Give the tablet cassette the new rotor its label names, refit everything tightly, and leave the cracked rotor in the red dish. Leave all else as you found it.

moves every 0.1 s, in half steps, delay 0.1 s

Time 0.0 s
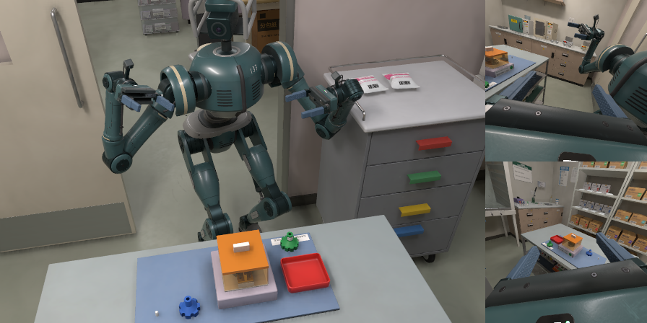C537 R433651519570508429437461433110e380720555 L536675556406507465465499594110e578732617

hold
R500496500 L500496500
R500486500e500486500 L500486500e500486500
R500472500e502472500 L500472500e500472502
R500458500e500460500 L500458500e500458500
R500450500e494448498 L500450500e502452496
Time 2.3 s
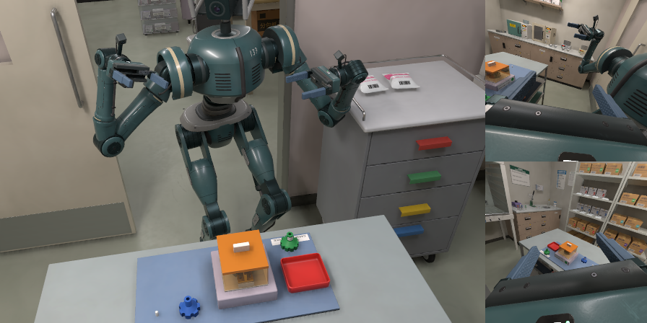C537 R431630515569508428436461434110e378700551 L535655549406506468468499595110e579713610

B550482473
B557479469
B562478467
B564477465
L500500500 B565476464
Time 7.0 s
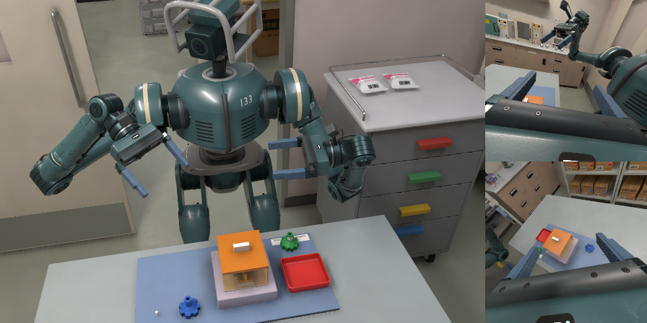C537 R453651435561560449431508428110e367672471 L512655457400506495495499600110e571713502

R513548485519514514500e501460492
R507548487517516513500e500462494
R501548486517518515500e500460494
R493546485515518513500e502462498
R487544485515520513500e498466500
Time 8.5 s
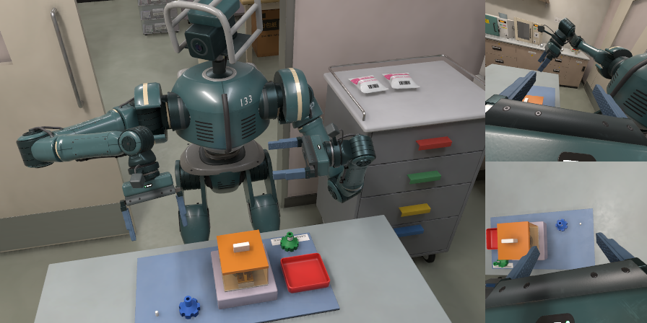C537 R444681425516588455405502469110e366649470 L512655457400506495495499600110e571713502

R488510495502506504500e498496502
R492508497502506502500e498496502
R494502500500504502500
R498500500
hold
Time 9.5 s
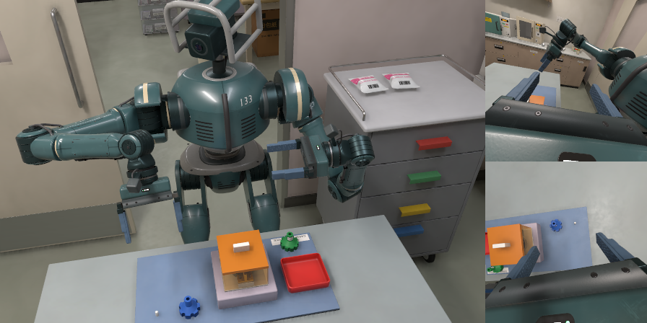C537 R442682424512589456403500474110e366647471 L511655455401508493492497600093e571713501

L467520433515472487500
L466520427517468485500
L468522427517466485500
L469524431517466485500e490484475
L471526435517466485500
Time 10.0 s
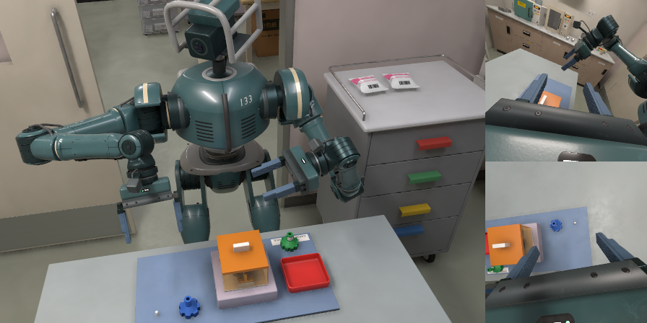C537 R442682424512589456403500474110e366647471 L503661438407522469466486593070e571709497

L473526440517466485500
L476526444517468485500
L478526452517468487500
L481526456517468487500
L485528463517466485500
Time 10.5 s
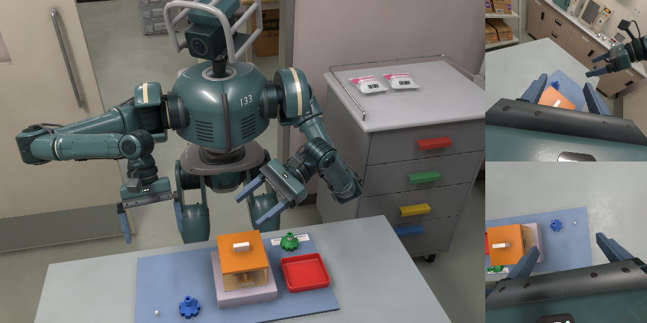C537 R442682424512589456403500474110e366647471 L496668423423540450439478576070e568704490

L488528469519466486500
L488528475517468485500
L492526479517468485500
L493526485517468485500
L496526494517468485500
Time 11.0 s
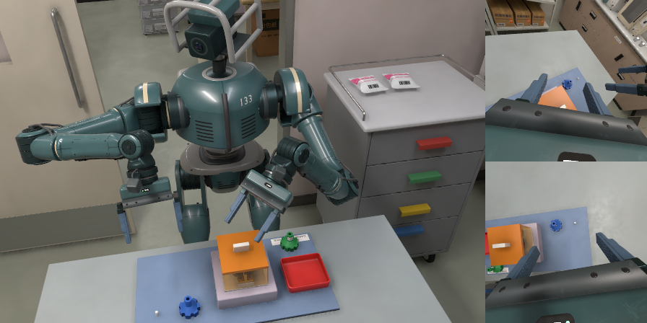C537 R442682424512589456403500474110e366647471 L494675416447558438417477550070e563699483

L498526500517468485500
L500526506519468486500e480474476
L501524510519468486500e494460473
L503522514519468486500e504448474
L504522520519468486500e504442474
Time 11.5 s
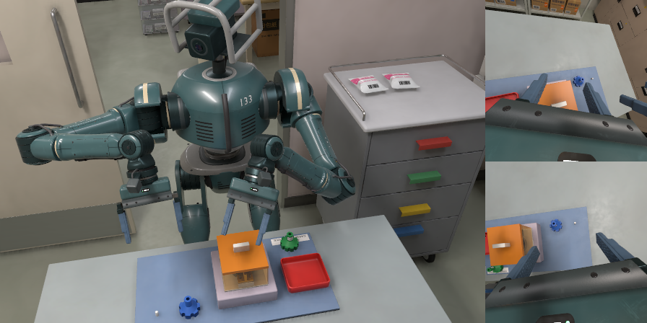C537 R442682424512589456403500474110e366647471 L493681417474573437404484521070e558692477

L506520527519468486500e502442476
L507520533517468485500e498442478
L509516535517470485500e492442479
L507514533517472487500e489452483
L506510529515476489500e491464487
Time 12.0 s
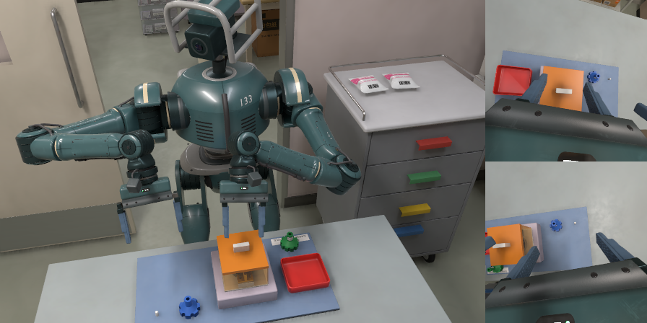C537 R442682424512589456403500474110e366647471 L495686425501584446401496491070e559677471

L503506518e495480494
L502502506e498492498
hold
hold
hold
L494516500500500500484e504496500
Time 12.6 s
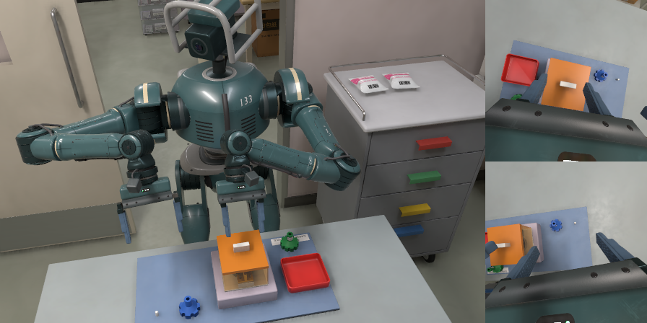C537 R442682424512589456403500474110e366647471 L496687428509586451402500483070e557672469

L490534497e506492500
L488548497e508490501
L490552499502500500500e508490501
L494546500e510488501
L498534500e510484501
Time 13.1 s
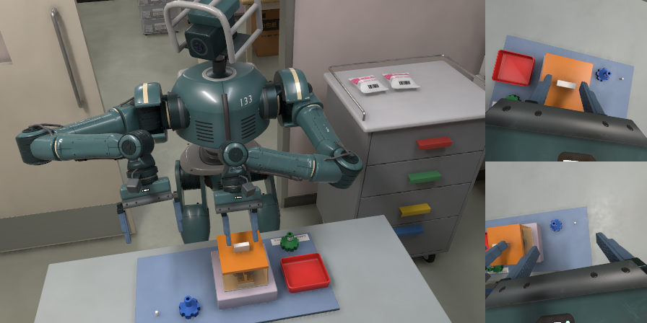C537 R442682424512589456403500474110e366647471 L494696427509587451402500482054e559671469

L500518500
L500506502
hold
L500500500500500500460
L500500500500500500460
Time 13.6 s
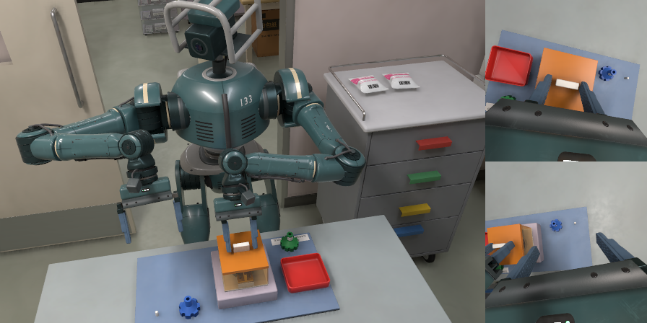C537 R442682424512589456403500474110e366647471 L493700427509587451402500482054e560669469

L500500500500500500460
hold
hold
L498500500500500500460
L500500500500500500460
hold
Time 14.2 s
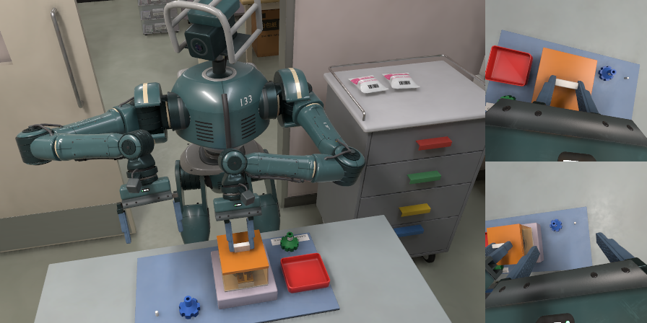C537 R442682424512589456403500474110e366647471 L493700427509587451402500482039e560669469

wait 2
R512504501504508498500 L500484500e504478498
R524508502508518499500 L506468500e510458499
R536510503510528499500 L534458505e532450507
R540512503510534497500 L565462513e564448521
R544512504512534497500 L593474520e587466539
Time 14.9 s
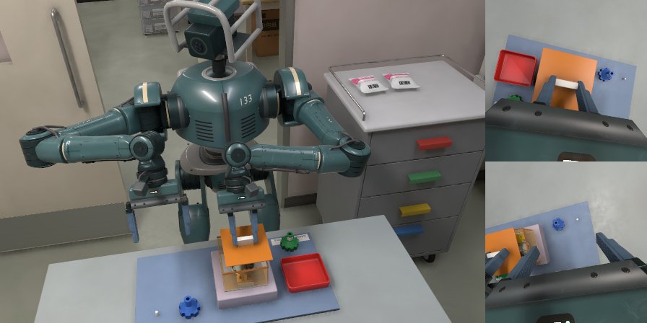C537 R447684424507591459401502488110e371646466 L497694428509586451402500482039e563662470

R544510504512534497500 L605488522
R544512504512534497500 L610500525
R544514504512536497500 L613502523
R544512504512534497500 L611500523
R544512504514534497500 L611500523
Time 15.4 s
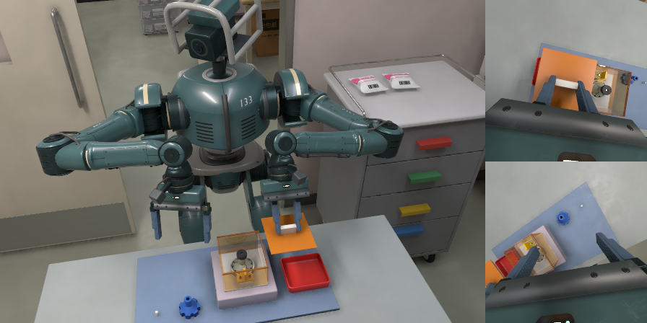C537 R458687425498595469402504521110e385644456 L525692434508587451402500483039e588659484

R544512504512534497500 L611500523
R546512506512534497500 L611500521
R546514506512534495500 L611500523
R546514504512534495500 L611502523
R546514504512534495500 L607516521
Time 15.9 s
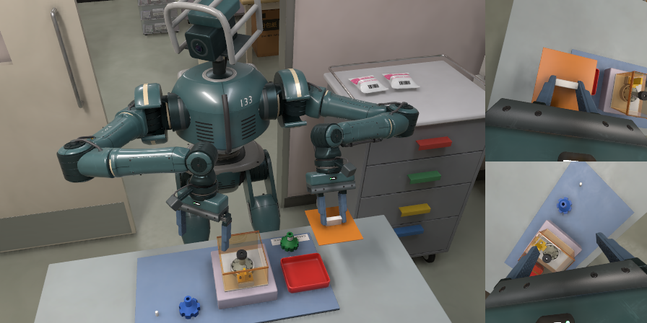C537 R470691426493598482413503550110e400645450 L554692441508587451402500483039e606660510

R548514504512534495500 L599534520500498500500
R550516504511534493500 L577562516
R552518504511534493500 L553586510
R552518504511534491500 L528604504
R552520504511534491460 L510610503
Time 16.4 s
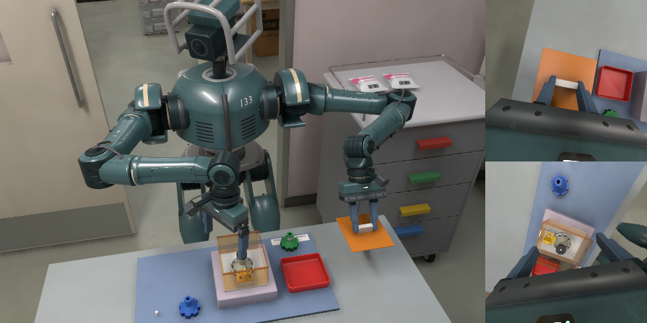C537 R483695427494600494433501574110e412647446 L575707445509587451402500482039e613662533

R546518504509528491460 L500600502
R536514501507522493460 L498584500e498512494
R520508500502512494460 L498558500
R508502501500504498460 L498534500
L498516502
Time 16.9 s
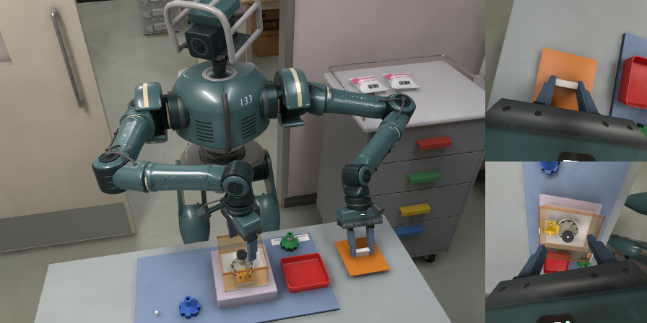C537 R492698428500600501449500586074e420650445 L575728445509587451402500482039e612666533

R498498500 L500506500
L500506500500500502500
hold
hold
R500510500500500500490 L500504500500500502519
R498522502 L500502500
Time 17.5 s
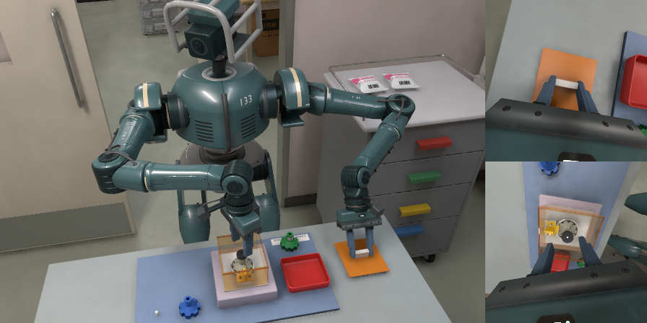C537 R492698428500600500449500586047e420650445 L575729445510586451402501482039e612667533

R498538502
R498544502 L502500500
R498538504 L502494500
R498526502500500500462 L502484500
R500514500 L500466500
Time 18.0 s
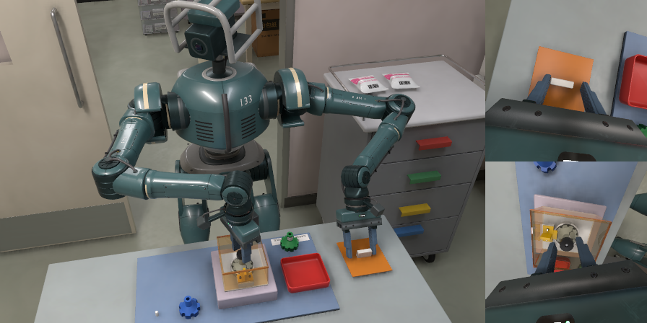C537 R491706428500600500449499586037e419654445 L575729445509586451402500482058e612666533

L500458502
L500462500
L500474500
L500488500
hold
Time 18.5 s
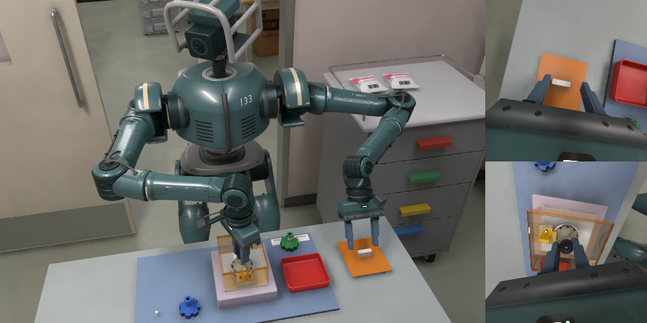C537 R491708428500600501449499586024e419655445 L575720445509586450402500482058e612664534

hold
R500502500500454500500 L492488495502500500474
R500502500500410500500 L481474490
R500502500498386498500 L463454485
R500502500498384498500 L447438482502500500500
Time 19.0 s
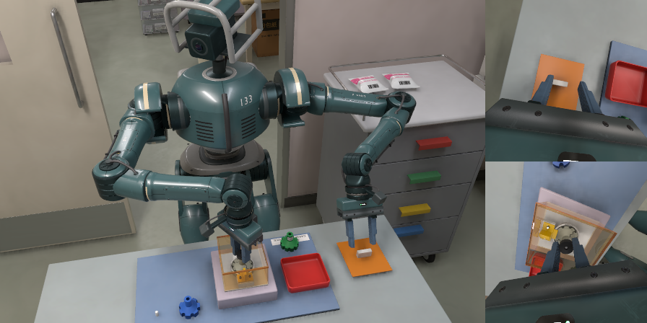C537 R491708428500600501426499567024e419655445 L573717444509587451402500482044e612664532

R500502500500384498500 L440424477
R500502500500386500500 L438422477504500498500
R498502500498384498500 L438422477
R498502500498384498500 L442428477502500500500e470478423
R498502500500386498500 L455444482502500500500e480480446
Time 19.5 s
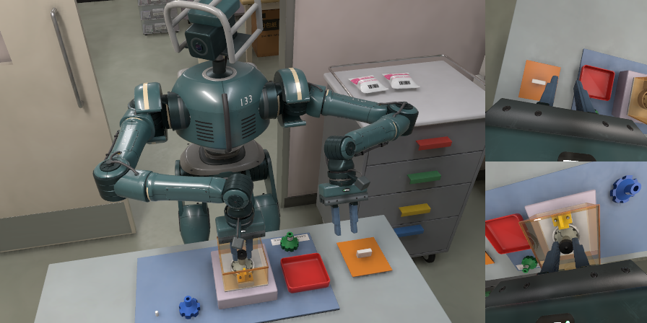C537 R491708428500600500404500472024e419656445 L558698439509588453402500482032e608663515

R498502500500386500500e498496500 L471464490e485484465
R496502500500386500500 L486484495
R496502500500386500500
R496502500498386500500
R496502500498386500500 L500500500
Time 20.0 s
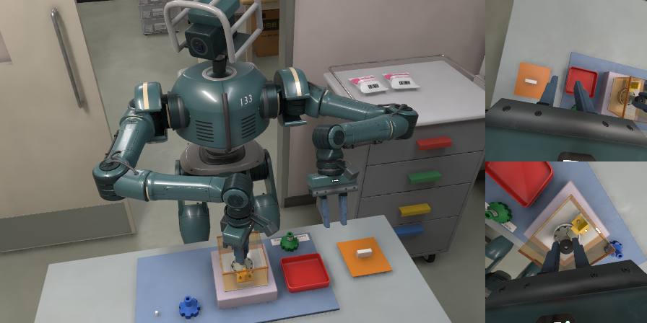C537 R492708429500600501474501403024e419655445 L551690436509588454402500482032e604660506

R496502498498386500500
R496502498498386500500
R496502498498384500500
R496502498498386500500
R496502496498386498500
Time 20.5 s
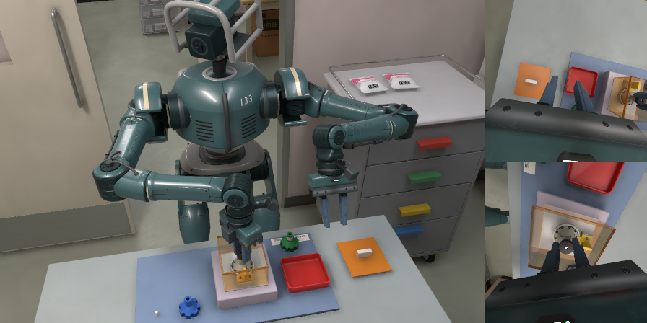C537 R492708429500600501569501427024e419656445 L552690436509588454402500482032e604660506

R496502496498386498500
R496502496498386498500
R498502496498386498500
R498502496498386498500
R498502496498386498500
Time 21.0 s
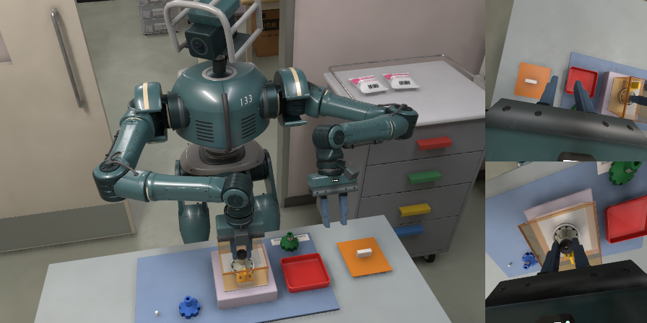C537 R491708429500600501598500520024e419656445 L551690436509588454402500482032e604660506

R498502496498386498500
R500502496498392498510
R500502496500430498509
R500502498500472500500
R500500500
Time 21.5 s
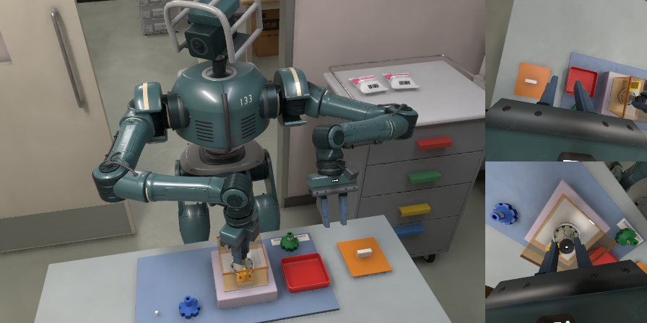C537 R491708428500600501545499589033e419657445 L551690436509588454402500482032e604660506

R500498500500508500500
R500500500500546500500
R500500500500586500500
R500500500500610500500
R500500500500614500500
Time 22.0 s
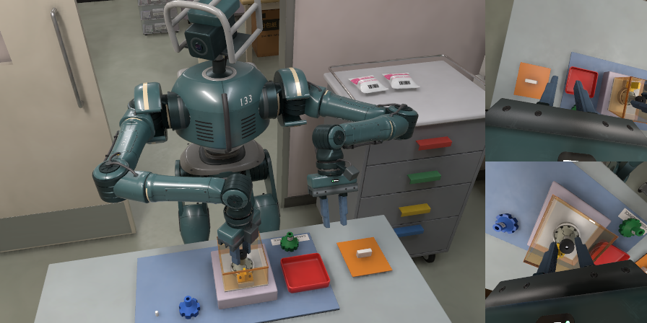C537 R491708428500600500568500573033e419657445 L551690436509588454402500482032e604660506

R500500500502614500500
R500500500502614500500
R500500500502614500500
R500500500500614502500
R500500500500614502500e502494500
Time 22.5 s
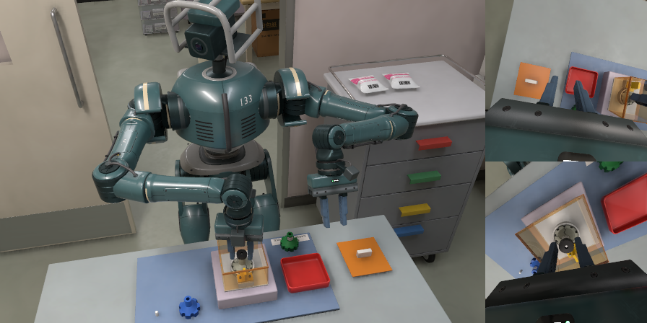C537 R491708428500600501598500480033e418657445 L551690436509588454402500482032e604660506

R500500500500614500500
R500500500502614500500
R500500500502614500500
R500500500500614500500
R500500500500614500500
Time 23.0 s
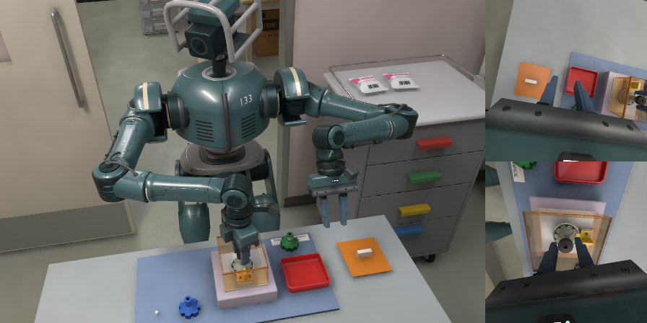C537 R491708428500600501534501406033e419656445 L551690436509588454402500482032e604660506

R500500500500614500500
R500500500502614500500
R500500500502614502500
R500500500502616502500e502492500
R500500500500616502500
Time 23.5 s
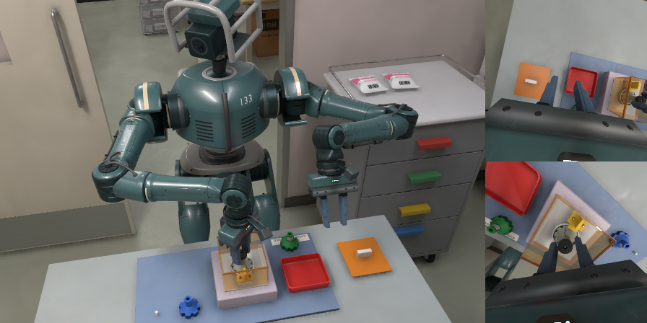C537 R491708428500600501438501422033e418656445 L551690436509588454402500482032e604660506

R500500500500614500500
R500500500500614500500
R500500500500614500500
R500500500502614502500
R500500500502614500500
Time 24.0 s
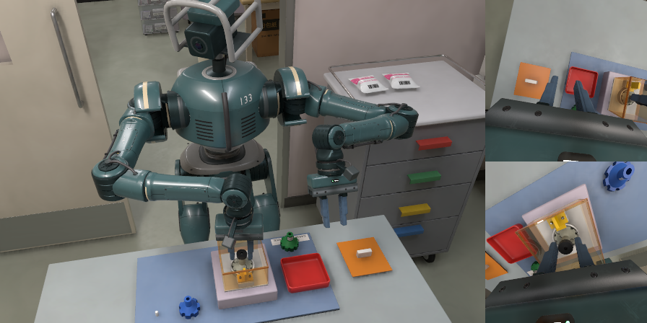C537 R491708428500600500401500512033e418655445 L551690436509588454402500482032e604659506

R500500500500614500500
R500500500500614500500
R500500500502614502500
R500500500502606500500
R500500500500568500500
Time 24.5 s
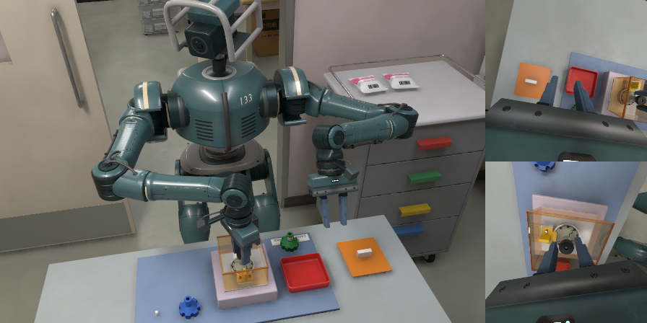C537 R491708428500600500459500591033e418655445 L551690436509588454402500482032e604659506

R500500500500528500500
hold
R500500500500500500467
hold
hold
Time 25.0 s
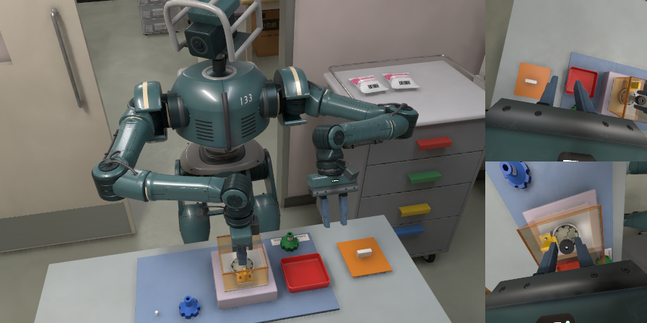C537 R491708428500600500488500599033e418655445 L551690436509588454402500482032e604659506

hold
hold
hold
R500500498500454500500
R500500498500408500500
R500500498498388500500
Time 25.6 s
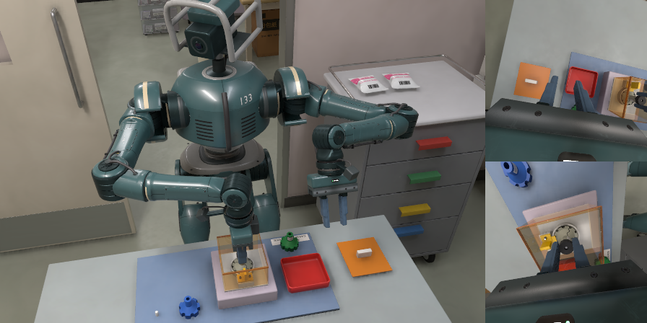C537 R491708429500600500478500597024e418655445 L551690436509588454402500482032e604659506

R500500500498386500500
R500500500498386500500
R500500500498386498500
R500500500498386498500
R500500500498384498500
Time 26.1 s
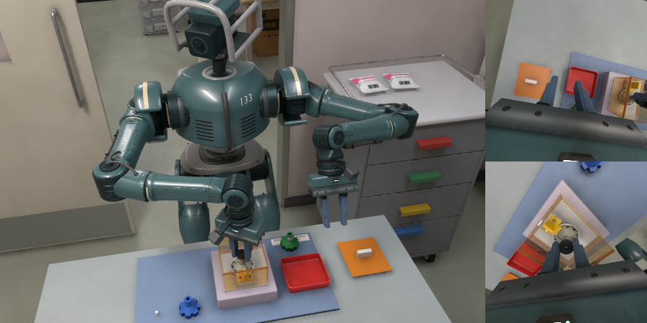C537 R491708428500600501406499533024e419656445 L552690436509588454402500482032e604659506

R498500500500384498500
R498500500500386498500
R498500500500386498500
R498500500500386498500
R498500500500386498500
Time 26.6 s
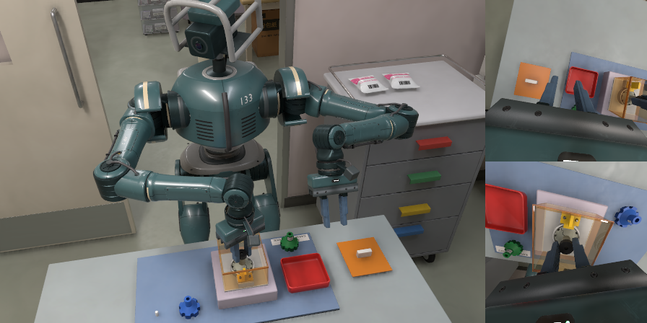C537 R492708428499600500423500436024e419656445 L552690436509588454402500482032e604659506

R496500500500386498500
R496500500500386498500
R496500500500386498500
R496500498500386498500
R496500498500386500500
